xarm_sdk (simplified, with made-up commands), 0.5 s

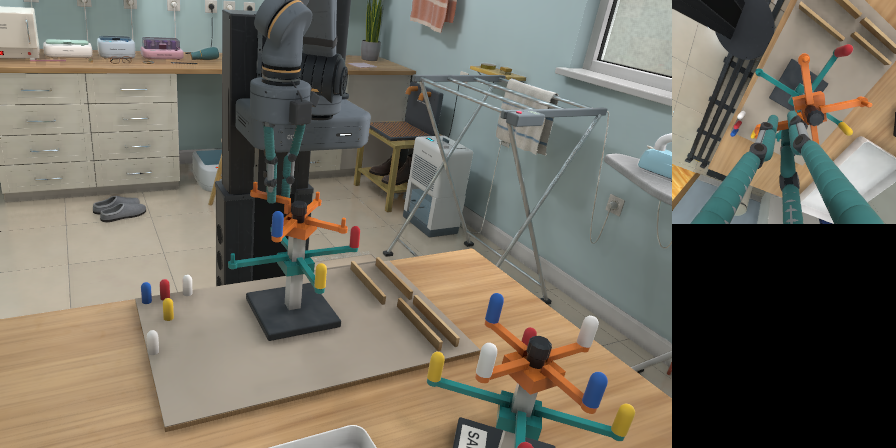R 428 -154 1075, 1 0 -100, 27 96 0, 18. Base. Camera 1320 -473 1467, -81 40 -43, 41 91 9
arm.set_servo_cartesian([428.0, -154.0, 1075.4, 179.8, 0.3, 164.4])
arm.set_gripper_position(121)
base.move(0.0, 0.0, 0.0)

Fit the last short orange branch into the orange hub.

arm.set_servo_cartesian([430.1, -151.2, 1065.0, 179.8, 0.3, 164.4])
arm.set_gripper_position(63)
base.move(0.0, -0.2, 0.0)
